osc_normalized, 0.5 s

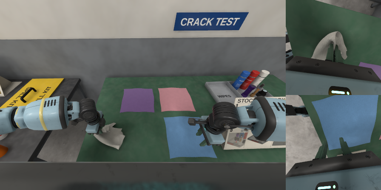R 307 -278 122, 2 0 -100, 100 1 2, 39. L 378 243 56, 0 1 -100, 100 1 0, 3. Base. Head 0 46. Camera 98 0 640, 70 0 -72, 0 -100 0

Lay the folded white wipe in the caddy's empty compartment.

[0.025, 0.099, 0.007, 0.000, 0.000, 0.000, 0.21, 0.006, 0.069, 0.006, 0.000, 0.000, 0.000, 1.00, 0.000, 0.000, 0.000, 0.000, 0.000]
